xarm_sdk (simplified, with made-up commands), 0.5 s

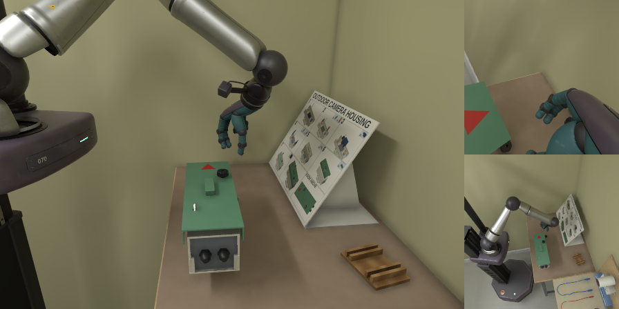R 437 299 172, 0 0 -100, -73 68 0, 46, tips 15 16 125, 23 78 125, 6 78 125, -10 40 66, -22 39 59. Base. Camera 586 -491 455, -18 92 -35, 98 19 0
arm.set_servo_cartesian([437.0, 299.0, 172.2, -179.9, -0.1, -132.7])
arm.set_gripper_position(411)
arm.move_thumb(14.6, 16.3, 124.7)
arm.move_index(23.5, 77.6, 125.1)
arm.move_middle(6.1, 77.9, 124.9)
arm.move_ring(-9.8, 40.2, 65.9)
arm.move_little(-21.6, 39.3, 59.3)
base.move(0.0, 0.0, 0.0)

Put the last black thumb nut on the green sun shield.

arm.set_servo_cartesian([436.8, 305.2, 48.4, -179.9, -0.1, -120.5])
arm.set_gripper_position(413)
arm.move_thumb(14.7, 16.3, 124.7)
arm.move_middle(6.2, 77.8, 124.9)
arm.move_ring(-9.9, 40.1, 65.6)
arm.move_little(-21.3, 39.2, 58.7)
base.move(-0.1, 0.0, 0.0)
